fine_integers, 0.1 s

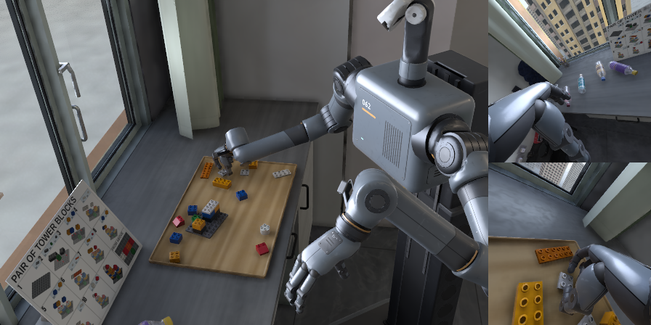R 337 -649 16, 2 1 -100, 5 -100 -1, 14, tips 17 25 108, 26 67 109, 6 44 75, -13 40 66. L 511 326 424, 0 0 -100, -100 0 0, 96, tips 17 13 122, 29 -106 123, 6 -107 125, -18 -107 121. Base. Camera 899 954 1240, -31 -76 -58, -91 42 -7
33695,-64902,1628,-31337,-778,-269,1424,1745,2469,10780,2581,6720,10891,560,4365,7453,-1312,4033,6634,51135,32550,42394,22208,-22203,-10,9600,1693,1270,12194,2906,-10601,12348,560,-10691,12459,-1799,-10702,12099,0,0,0

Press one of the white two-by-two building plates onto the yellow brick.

33667,-64916,1366,-31342,-780,-276,1018,1745,2669,10780,2581,6220,10891,560,4375,7386,-1318,4032,6645,51138,32588,42373,22207,-22202,-8,9600,1693,1270,12194,2906,-10600,12348,560,-10691,12459,-1799,-10702,12099,8,0,2
